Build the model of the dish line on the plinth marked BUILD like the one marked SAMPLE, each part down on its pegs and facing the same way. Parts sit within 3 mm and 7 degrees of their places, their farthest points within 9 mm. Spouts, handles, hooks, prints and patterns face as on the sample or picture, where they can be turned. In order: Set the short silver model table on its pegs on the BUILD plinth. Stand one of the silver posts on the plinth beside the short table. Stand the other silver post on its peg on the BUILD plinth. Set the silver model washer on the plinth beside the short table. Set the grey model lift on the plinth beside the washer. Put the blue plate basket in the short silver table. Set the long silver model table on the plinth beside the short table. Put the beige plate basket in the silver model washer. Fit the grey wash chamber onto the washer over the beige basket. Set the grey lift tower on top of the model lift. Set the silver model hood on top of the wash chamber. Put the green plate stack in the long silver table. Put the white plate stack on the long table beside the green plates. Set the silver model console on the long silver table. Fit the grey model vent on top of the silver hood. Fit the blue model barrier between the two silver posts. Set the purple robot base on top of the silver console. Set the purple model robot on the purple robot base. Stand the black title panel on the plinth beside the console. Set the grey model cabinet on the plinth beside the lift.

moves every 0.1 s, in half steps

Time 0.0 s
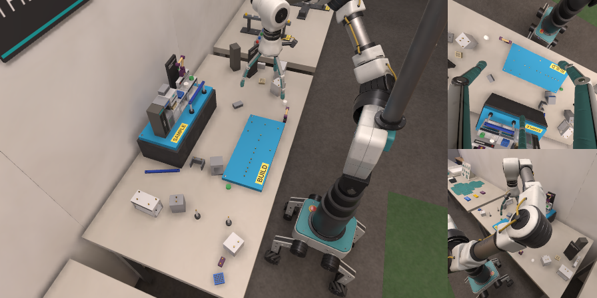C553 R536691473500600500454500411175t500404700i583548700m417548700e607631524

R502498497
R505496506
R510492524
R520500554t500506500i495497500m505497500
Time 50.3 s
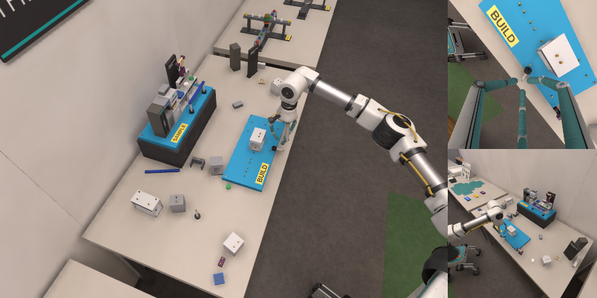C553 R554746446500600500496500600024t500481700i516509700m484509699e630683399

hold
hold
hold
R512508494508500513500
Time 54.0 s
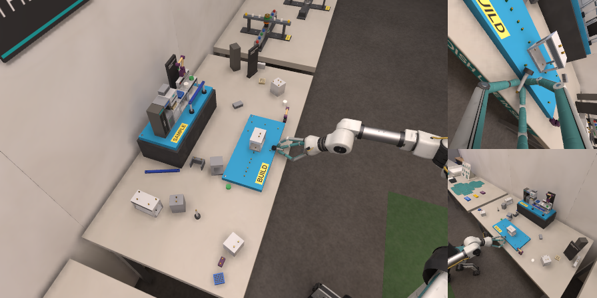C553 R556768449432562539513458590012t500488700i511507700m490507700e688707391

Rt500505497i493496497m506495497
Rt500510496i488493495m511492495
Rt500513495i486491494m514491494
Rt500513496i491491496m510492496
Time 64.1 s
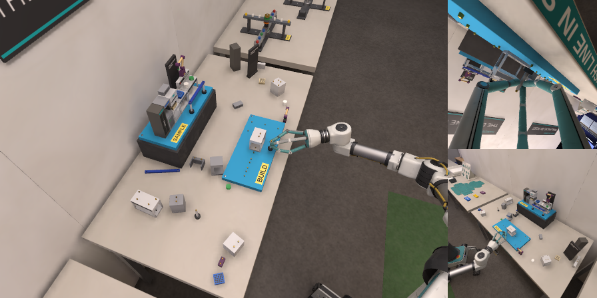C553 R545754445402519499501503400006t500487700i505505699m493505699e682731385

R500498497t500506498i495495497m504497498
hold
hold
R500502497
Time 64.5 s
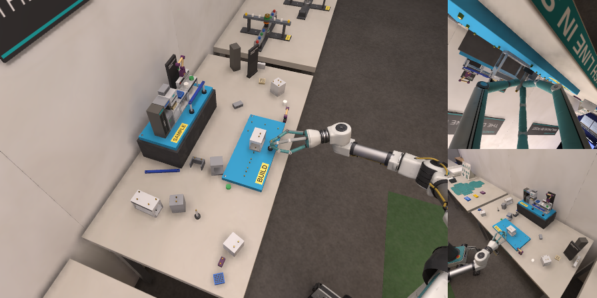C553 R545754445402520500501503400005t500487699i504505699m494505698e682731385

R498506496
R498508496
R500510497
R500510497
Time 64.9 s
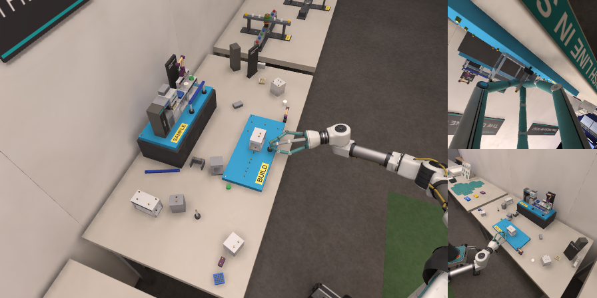C553 R545756445402519500501503400005t500488699i504505698m493505698e682732384

R500510497
R500494497
hold
Rt500502500
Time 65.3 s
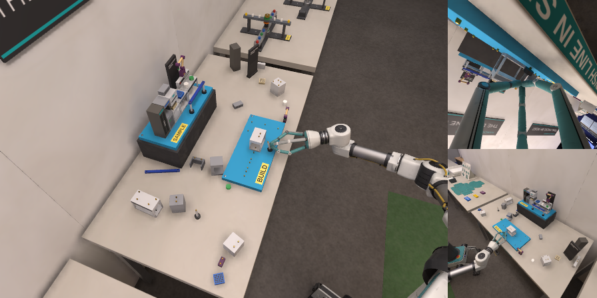C553 R545756445402519500501503400000t500492698i504502698m494503698e682732384

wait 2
Rt500503499i495497499m504498499
hold
Rt500501500i497498500m503500500
Rt500502501i499499501m501500501
R505494496m503500501
R520488497t500504500i498499500m504499500
R528474495500498490500t500495500i506504500m496503500
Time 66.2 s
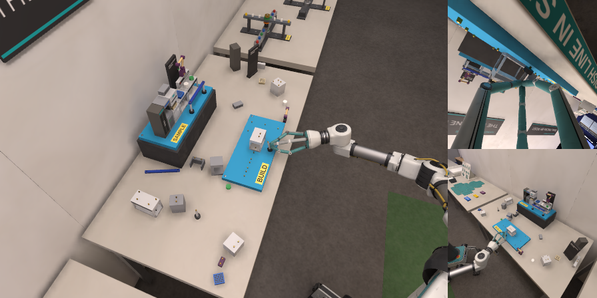C553 R546755445402520500501503400000t500493700i504503700m494503700e683731384

R525456496502498470500t500489500i511506500m490506500
R513444495504496446500t500489500i511506500m490506500e511382547
R503442495507496429500e478374555
R494450498507496419500e438384556
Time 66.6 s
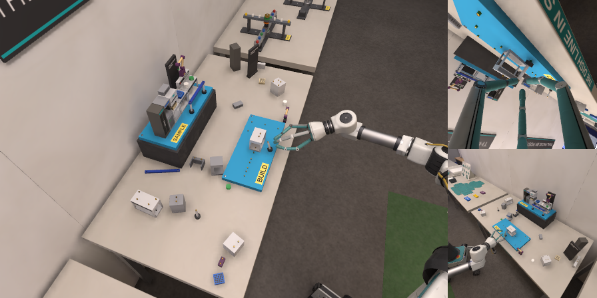C553 R549749444410544498504504400024t500482700i516509700m484509700e686714391

R483454503506498416500
R474462506506498413500
R464468506506496413500
R457478506506494413500
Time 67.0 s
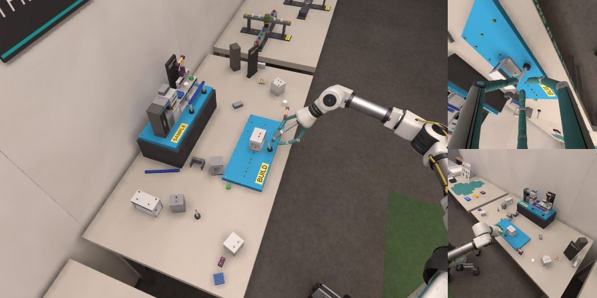C553 R547745445444583499509504400025t500481700i516509700m484509700e664694400

R450486504506494413500
R450492501504494419500
R448496500503496434500
R458498497501496454500
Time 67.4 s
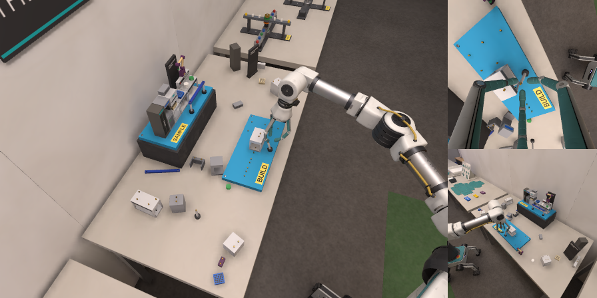C553 R542745447489599499514500401025t500481700i516509700m484509700e624680397

R475500494502498477500
R492500494501498491500
hold
hold
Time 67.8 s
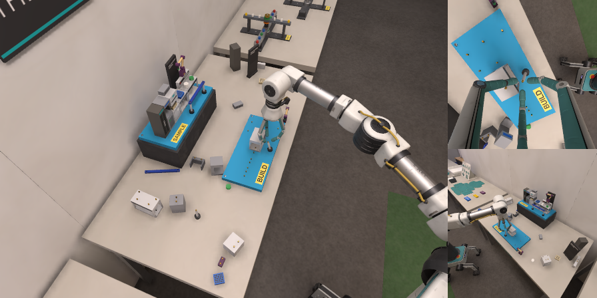C553 R540745447500600499515499401025t500481700i516509700m484509700e610678392

R501500496
hold
Rt500503500i498498500m503499500
R500514493t500504499i494496498m506497498
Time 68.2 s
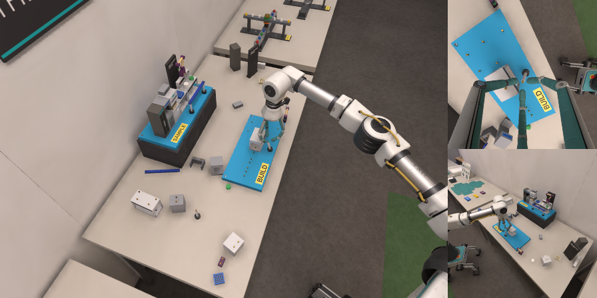C553 R540745447500600499515499401022t500483700i515508700m485509700e610678392

R501532491503500500500t500502500i498499500m502499500
R504540491
R507534493
R506520495
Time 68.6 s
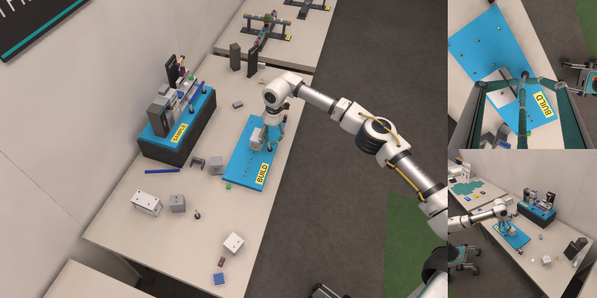C553 R540751446500600501515501401019t500484700i514508700m486508700e613681393

hold
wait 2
Rt500501500i498499500m501499500
Rt500505499i493496498m506496498
Rt500502500i498499500m502499500
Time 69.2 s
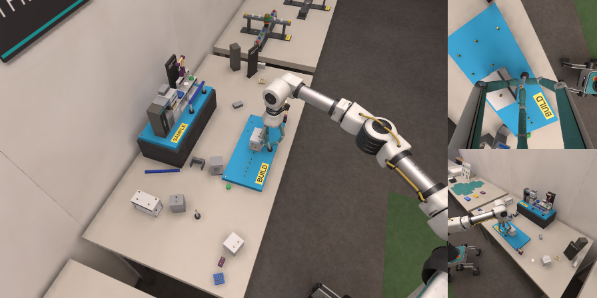C553 R541753446500600501515500401015t500486699i511506700m488507699e614682394

Rt500502499i497499499m502499499
R502498494t500504499i496498499m504498499
R505500494t500501500i498499500m501499500
R508500496t500503499i496498499m503498499
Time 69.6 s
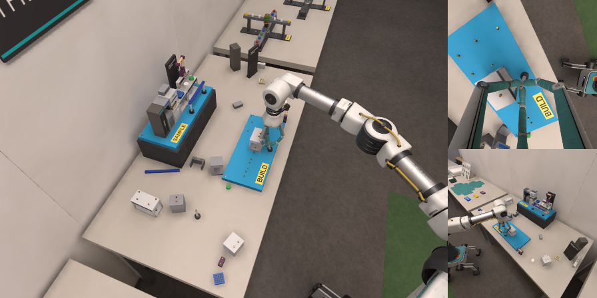C553 R541753446500600501515501401008t500489699i508505699m491505699e614682394

R511502495i497498499m503498499
R512502497t500503499m504498499
R513502495
R511502495
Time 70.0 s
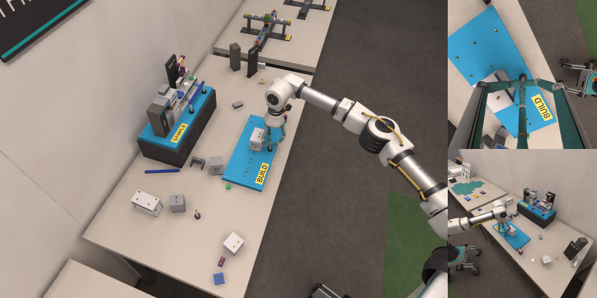C553 R543753446500600501515501401006t500490698i507504698m492505699e617682395

hold
Rm503497499
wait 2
R501502496
R501506496
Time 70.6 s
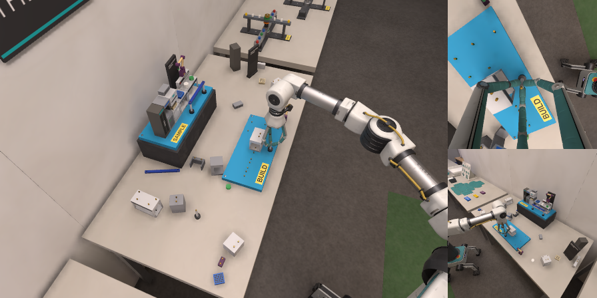C553 R543754446500600501515501401006t500489698i507504698m492505698e618682395

R502510497
R502514497
R502514497
R500514497
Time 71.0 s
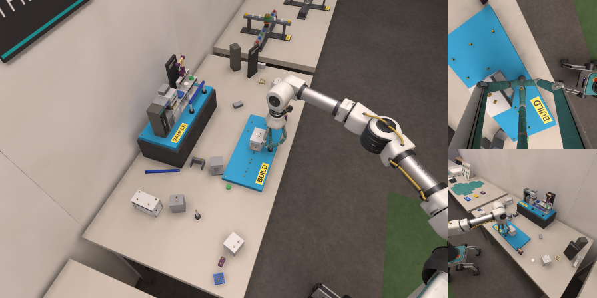C553 R544755446500600501515501401006t500489698i507504698m492505698e618683395

R500514497
R500516497
R501516496
R501514496i499498499m501497499
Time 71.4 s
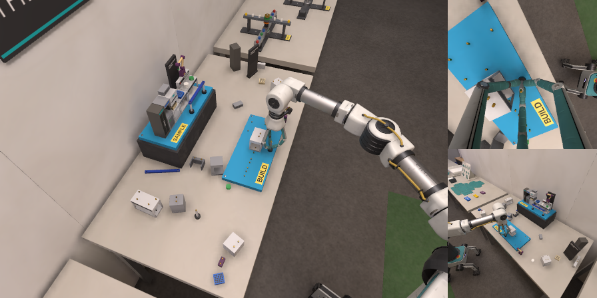C553 R544758446500600501515501401006t500489698i507504698m492505698e618685395

R501514496
R501514496
R500514497
R500514497i498498500m504499499
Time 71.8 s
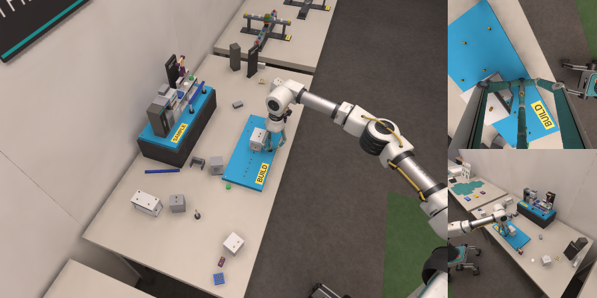C553 R544761446500600501515500401006t500489698i507504698m491503698e618686395

R500514497
R501516496
R500518497i496499499
R500518497
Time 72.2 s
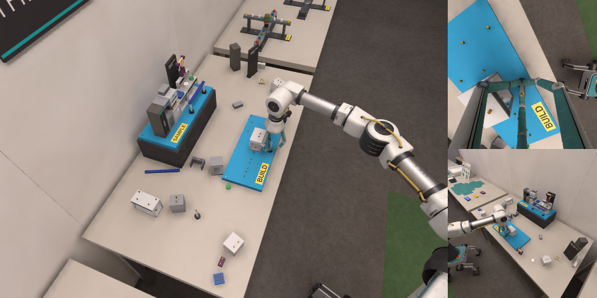C553 R544762446500600501515501401006t500490698i508503698m492504698e618687395

R500518497
hold
R500500497
hold
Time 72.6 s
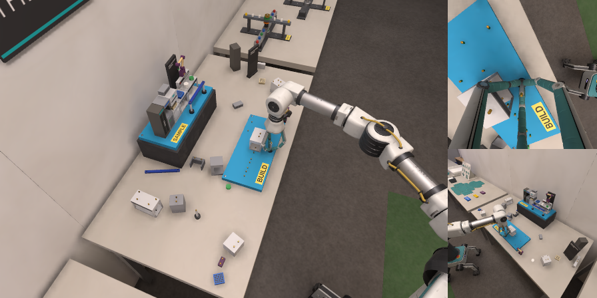C553 R544762446500600501515501401006t500490698i508503698m492504698e618687395

hold
hold
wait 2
R500498497i496500499m504499499
hold
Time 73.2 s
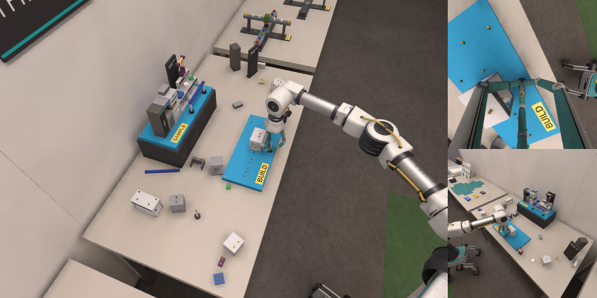C553 R544762446500600501515500401006t500490698i507504698m492505698e618687395

hold
R501498496
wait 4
Rt500501500i497499499m503499499
Ri499500500m501500500
Rt500499500i501500500m499500500
Rt500499500i501501500m499501500
Rt500498500i502501500m498501500
Rt500497500i502502500m498502500
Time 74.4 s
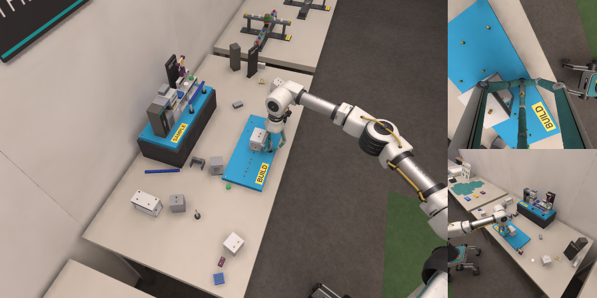C553 R544762446500600501515500401009t500488699i509505698m490505698e618687395

Rt500494500i507504500m494503500
Ri507504501m495503501
R500496497t500496501m496502501
hold
